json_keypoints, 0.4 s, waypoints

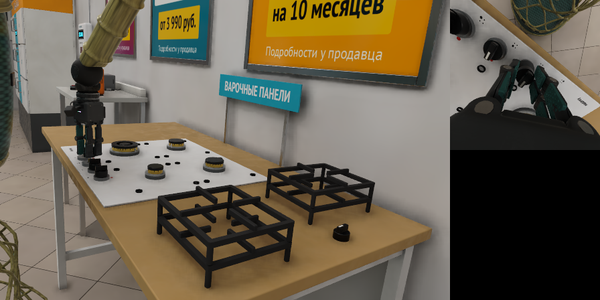R 375 148 55, 0 0 -100, -46 89 0, 31. Base. Camera 283 -965 344, 43 87 -24, 90 -43 7
{"arm": {"points": [375.0, 147.7, 175.3, 387.2, 125.1, 55.4, 363.5, 170.2, 55.3]}, "base": [0.0, 0.0, 0.000]}

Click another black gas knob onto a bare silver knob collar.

{"arm": {"points": [373.6, 145.2, 165.9, 378.6, 136.3, 45.9, 369.2, 154.0, 45.9]}}
